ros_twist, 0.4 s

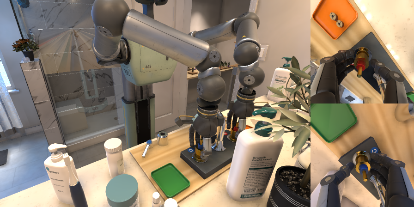R 560 -94 82, -7 5 -100, -87 49 9, 41, tips 0 -30 145, 23 28 146, 0 29 147, -23 28 146. L 561 109 83, -7 6 -100, 71 -70 -9, 41, tips 0 30 145, 23 -28 147, 0 -28 146, -23 -28 147. Base. Camera 863 -468 467, -77 48 -41, 53 85 -1

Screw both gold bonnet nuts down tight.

right_twist: {linear: {x: 0.001, y: 0.006, z: 0.001}, angular: {x: 0.00, y: 0.00, z: 2.05}}
right_gripper: {position: 0.041}
right_thumb: {thumb_x: 0.000, thumb_y: 0.000, thumb_z: 0.000}
right_index: {index_x: 0.000, index_y: 0.000, index_z: 0.000}
right_middle: {middle_x: 0.000, middle_y: 0.000, middle_z: 0.000}
right_ring: {ring_x: 0.000, ring_y: 0.000, ring_z: 0.000}
left_twist: {linear: {x: 0.003, y: 0.004, z: 0.001}, angular: {x: 0.02, y: -0.01, z: 2.03}}
left_gripper: {position: 0.041}
left_thumb: {thumb_x: 0.000, thumb_y: 0.000, thumb_z: 0.000}
left_index: {index_x: 0.000, index_y: 0.000, index_z: 0.000}
left_middle: {middle_x: 0.000, middle_y: 0.000, middle_z: 0.000}
left_ring: {ring_x: 0.000, ring_y: 0.000, ring_z: 0.000}
cmd_vel: {linear: {x: 0.000, y: 0.000}, angular: {z: 0.000}}
